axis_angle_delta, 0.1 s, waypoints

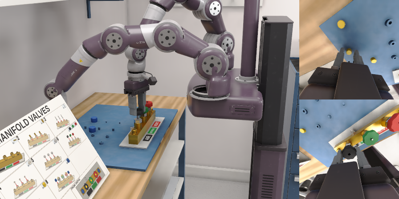R 342 72 130, 0 0 -100, -38 -92 1, 43. L 568 274 34, 0 0 -100, -65 -76 0, 31. Base. Camera -32 1356 590, 23 -93 -30, -97 -24 -2

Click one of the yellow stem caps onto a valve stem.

right position: 0.0 0.0 -1.2; rotation: 0.65 -0.76 -0.04 0.1; gripper: 3.7
left position: 0.0 0.0 -0.7; rotation: -0.27 -0.40 -0.88 0.3
base: 0.1 0.1 0.0
